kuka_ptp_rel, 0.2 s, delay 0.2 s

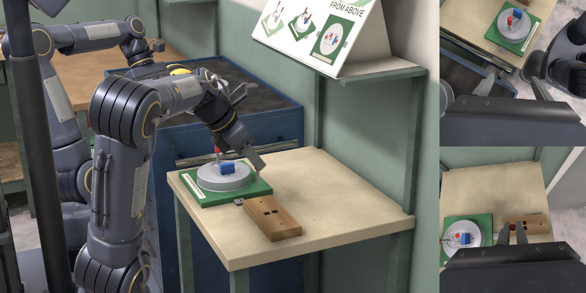R joints -43 9 5 108 -46 60 63, 415 -42 130, 57 0 -82, 0 -100 0, 13. L joints 33 -14 1 98 13 90 -99, 300 335 149, 20 -46 -87, -91 -41 0, 80. Torso joints 375. Base. Camera -62 -1206 684, 30 88 -38, 94 -34 -4

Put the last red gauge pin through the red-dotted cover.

R: PTP_REL {A1 -3.26, A2 5.67, A3 1.06, A4 -3.78, A5 -1.04, A6 1.21, A7 4.51}
R: GRIP(0.0)
